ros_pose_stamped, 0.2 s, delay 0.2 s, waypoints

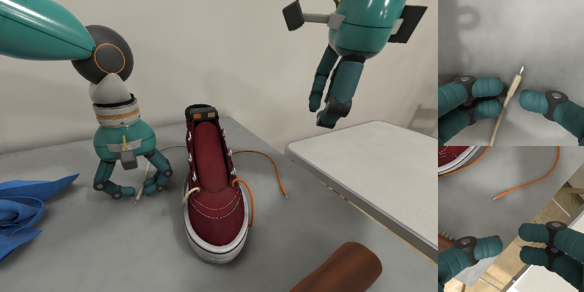R 422 -217 957, 18 0 -98, 83 -53 15, 14, tips 0 -16 130, 12 15 131, -12 15 130. L 493 70 800, -2 0 -100, -20 98 0, 14, tips 0 16 129, 12 -15 131, -12 -15 131. Base. Head -12 30. Camera 196 -19 1061, 85 -18 -50, -21 -98 0
right_pose: {position: {x: 0.4221, y: -0.2167, z: 0.9574}, orientation: {x: 0.872, y: 0.481, z: 0.078, w: 0.045}}
right_gripper: {position: 0.0138}
right_thumb: {thumb_x: 0.0000, thumb_y: -0.0161, thumb_z: 0.1298}
right_index: {index_x: 0.0115, index_y: 0.0147, index_z: 0.1310}
right_middle: {middle_x: -0.0115, middle_y: 0.0150, middle_z: 0.1301}
left_pose: {position: {x: 0.4935, y: 0.0704, z: 0.7999}, orientation: {x: 0.100, y: -0.995, z: 0.001, w: 0.008}}
left_gripper: {position: 0.0140}
left_thumb: {thumb_x: 0.0000, thumb_y: 0.0160, thumb_z: 0.1293}
left_index: {index_x: 0.0115, index_y: -0.0150, index_z: 0.1305}
left_middle: {middle_x: -0.0115, middle_y: -0.0153, middle_z: 0.1310}
base: {forward: 0.0000, left: 0.0000, turn_left: 0.000}
head: {pan: -0.209, tilt: 0.526}

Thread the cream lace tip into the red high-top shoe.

right_pose: {position: {x: 0.4227, y: -0.2169, z: 0.9568}, orientation: {x: 0.872, y: 0.481, z: 0.077, w: 0.044}}
right_gripper: {position: 0.0136}
right_thumb: {thumb_x: 0.0000, thumb_y: -0.0166, thumb_z: 0.1296}
right_index: {index_x: 0.0115, index_y: 0.0146, index_z: 0.1310}
right_middle: {middle_x: -0.0115, middle_y: 0.0150, middle_z: 0.1297}
left_pose: {position: {x: 0.4940, y: 0.0695, z: 0.7996}, orientation: {x: 0.100, y: -0.995, z: 0.001, w: 0.008}}
left_gripper: {position: 0.0039}
left_thumb: {thumb_x: 0.0000, thumb_y: 0.0110, thumb_z: 0.1293}
left_index: {index_x: 0.0115, index_y: -0.0100, index_z: 0.1305}
left_middle: {middle_x: -0.0115, middle_y: -0.0101, middle_z: 0.1303}
